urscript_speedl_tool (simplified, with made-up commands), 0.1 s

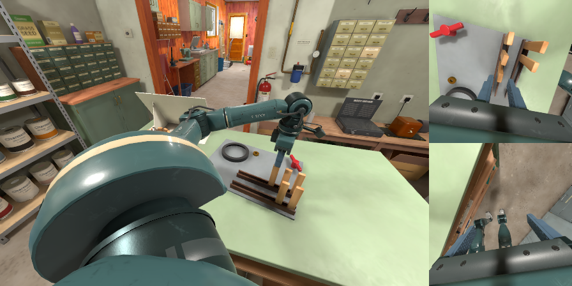R 389 310 -80, 0 100 0, 46 0 -89, 110. L 233 376 421, 0 100 0, -49 0 -87, 30. Base. Head 63 35. Camera 1389, 0 58 81, 100 0 0

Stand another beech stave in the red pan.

right: speedl(in_tool([0.000, 0.000, 0.000, 0.00, 0.00, 0.00]), a=5)
right: rq_move(0)
left: speedl(in_tool([0.000, 0.000, 0.000, -0.02, -0.02, 0.00]), a=5)
left: rq_move(186)
set_base([0.000, 0.000, 0.00])
set_head([0.00, 0.00])
